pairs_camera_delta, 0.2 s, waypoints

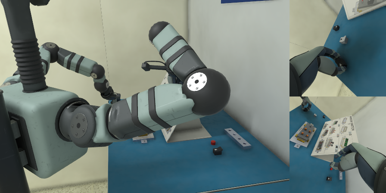R 105 -6 818, 6 93 36, 29 -36 89, 8, tips 12 25 105, 13 54 105, 5 36 62, -8 34 55. L -151 76 1263, 6 94 34, -33 34 -88, 21, tips 13 -22 104, 20 -56 105, 5 -56 105, -8 -34 51. Base. Camera 517, -6 -94 -35

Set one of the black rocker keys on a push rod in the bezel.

R: position x=+0 y=+0 z=+0 grip=-1 thumb thumb_x=+0 thumb_y=+0 thumb_z=+0 index index_x=+0 index_y=+0 index_z=+0 middle middle_x=+0 middle_y=+0 middle_z=+0 ring ring_x=+0 ring_y=+0 ring_z=+0 | L: position x=-1 y=-8 z=-3 grip=-15 thumb thumb_x=+1 thumb_y=-15 thumb_z=-4 index index_x=-1 index_y=+8 index_z=-2 middle middle_x=+0 middle_y=+7 middle_z=-2 ring ring_x=+0 ring_y=+0 ring_z=-1 | base forward=+0 left=+0 turn_left=+0.0
